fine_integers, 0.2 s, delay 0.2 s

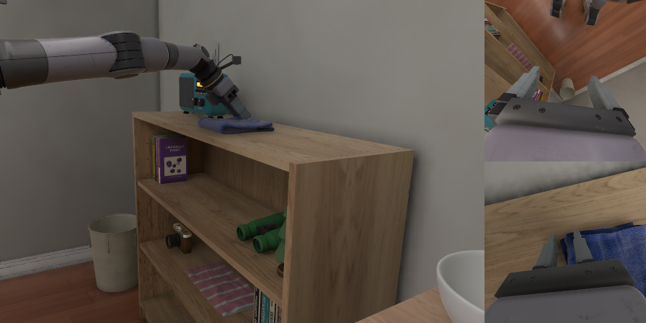R 639 -610 933, 40 -54 -74, -76 -65 6, 33. L 338 -44 1206, 0 0 -100, 0 100 0, 94. Camera -438 -872 1037, 95 23 -21, 24 -97 3
63914,-61035,93258,24154,-10725,8859,3288,33839,-4433,120620,-7,31412,-18,9400

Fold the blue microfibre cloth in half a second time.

64408,-60518,93257,24161,-10707,8868,3285,33849,-4432,120615,-6,31414,-18,9400
